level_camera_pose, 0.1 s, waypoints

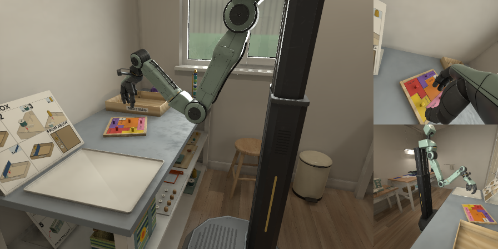R -289 359 1163, -1 100 -2, -55 1 84, 59, tips 19 17 148, 31 95 150, 8 95 150, -13 49 80. Base. Camera 551, 1 38 93, 100 -2 0
R428590541499600498445501584059t500500500i500500500m500500500r500500500 B500500500

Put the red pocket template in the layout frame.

done
